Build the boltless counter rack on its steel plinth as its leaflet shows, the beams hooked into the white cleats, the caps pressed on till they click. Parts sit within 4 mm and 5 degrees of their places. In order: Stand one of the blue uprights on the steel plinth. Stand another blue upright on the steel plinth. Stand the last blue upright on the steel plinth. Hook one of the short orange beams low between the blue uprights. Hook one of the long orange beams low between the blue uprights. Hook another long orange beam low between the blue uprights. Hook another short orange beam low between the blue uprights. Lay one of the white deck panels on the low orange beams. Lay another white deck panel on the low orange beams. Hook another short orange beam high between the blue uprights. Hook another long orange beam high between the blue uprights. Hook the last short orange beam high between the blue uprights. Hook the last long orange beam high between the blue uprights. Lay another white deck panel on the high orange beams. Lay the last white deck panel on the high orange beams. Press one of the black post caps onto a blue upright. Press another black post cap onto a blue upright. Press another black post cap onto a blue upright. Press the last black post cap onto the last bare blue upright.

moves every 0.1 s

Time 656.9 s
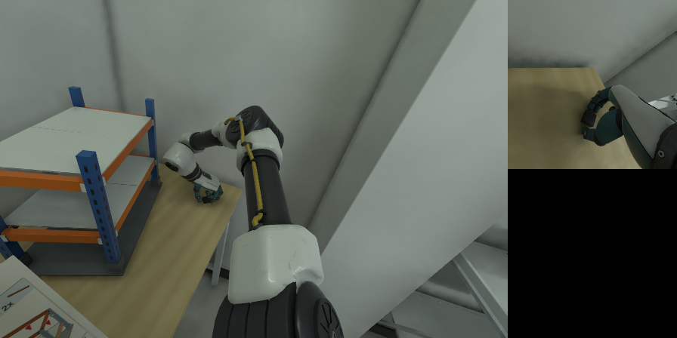C532 R481634402500600500591500542037t515521624i524573626m506572625r490540566l479539559e510540350 E424529

hold
Rt500504501i500494500m500496501
hold
Ri500494500m500495500
Rt500505500i500494500m500494500
Rt500506500i500494500m500494500
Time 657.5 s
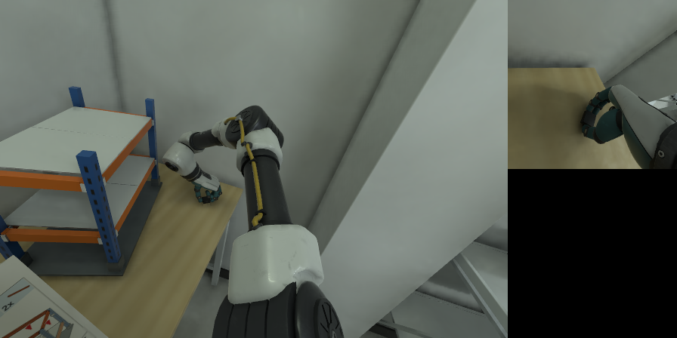C532 R481634402500600500591500542026t515525625i524565626m506566626r490540566l479539559e510540350 E424529

R502499499t500506500i500494500m500494500
Rt500503499i500498499m500498499
Rt501511497i499495498m500496498r500500498l500500499
Rt502519494i498493497m500493496r500500497l500500497
Rt502524493i498490497m500491496
Rt502522493r500500497
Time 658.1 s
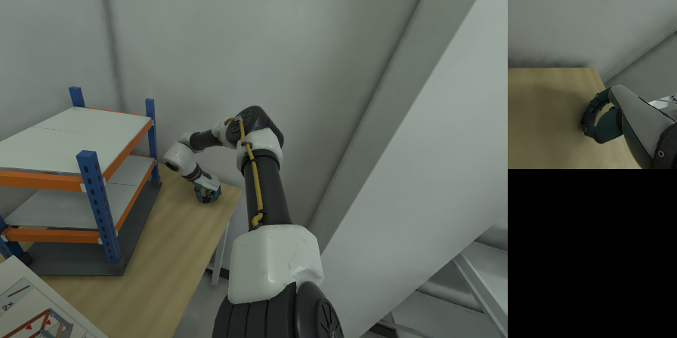C532 R481634402500600500591500542022t515527624i523563625m506564625r490540564l479540557e510540350 E424529

Ri499489497r500500497l501500498
Rt502521494l501501498
Rm499490496r500500497l500501498
Rr500500497l500500498
Rl501498500
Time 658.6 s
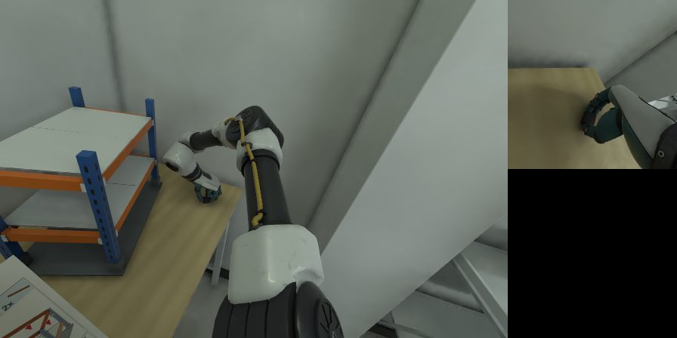C532 R481634402500600500591500542021t515527624i524563626m506563625r490540560l479540554e510540350 E424529

Ri498491497l501498500
hold
hold
Ri499491497
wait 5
R501491499
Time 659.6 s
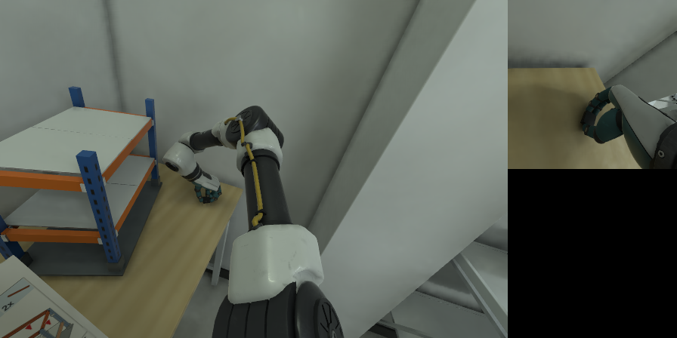C532 R481634402500600500591500542022t515527624i524563625m506564625r491539559l479538554e510540350 E424529

R501483499
R501473498
R502470498
R501471498
R501478498
